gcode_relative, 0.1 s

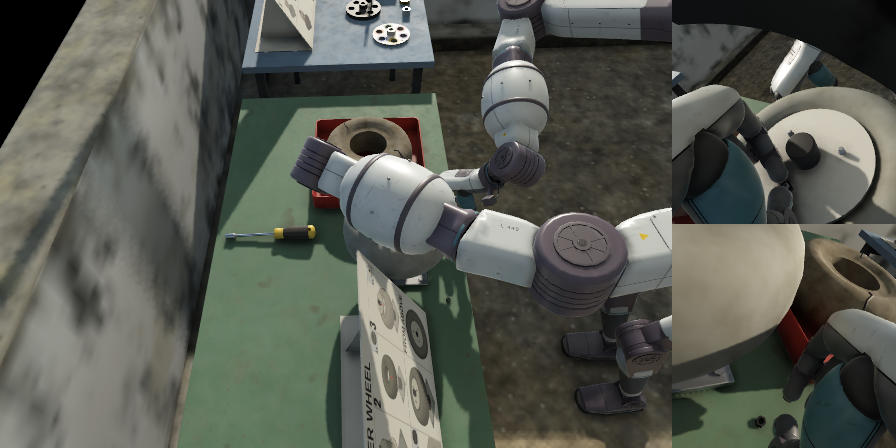R 635 -97 35, 8 11 -99, 77 -63 0, 6, tips 25 39 133, 26 77 135, 9 54 93. L 805 6 170, -11 10 -99, 61 79 1, 0, tips 23 -44 133, 27 -70 136, 9 -55 80. Base. Camera 836 691 1043, 6 -60 -80, -100 -3 -4

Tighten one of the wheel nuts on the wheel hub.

T2 G91 G1 X0.5 Y1.1 Z0.2 A0.1 B-0.1 C11.4 S5.3
T2 M100 (thumb) 0.4 3.9 0.3
T2 M100 (index) -0.5 -3.8 0.0
T2 M100 (middle) 0.0 0.5 1.7
